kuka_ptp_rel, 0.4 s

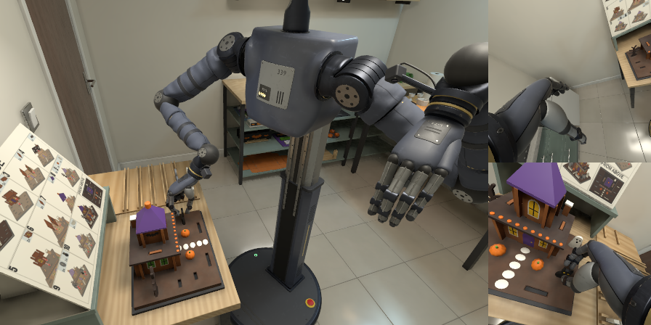R joints 42 42 -100 119 -1 -86 128, 381 -143 72, 10 17 -98, 87 -49 1, 19, tips 14 29 124, 23 63 125, 6 63 125, -10 42 59, -22 42 53. L joints -22 57 73 139 86 -109 18, 288 426 448, 0 0 -100, -100 0 0, 96, tips 15 12 123, 21 -106 124, 4 -106 125, -13 -107 122, -28 -104 102. Torso joints 898. Base. Camera 720 514 731, -58 -61 -54, -73 68 3

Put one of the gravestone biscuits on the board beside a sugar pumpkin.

R: PTP_REL {A1 4.34, A2 6.04, A3 -1.35, A4 9.09, A5 6.36, A6 -8.03, A7 -7.70}
R: GRIP(22.1)
R: SET_ring({ring_x 0.2, ring_y -1.3, ring_z 5.7})
R: SET_little({little_x 0.3, little_y -1.3, little_z 4.1})
L: PTP_REL {A1 0.01, A2 -0.03, A3 0.07, A4 0.15, A5 0.06, A6 -0.05, A7 0.10}
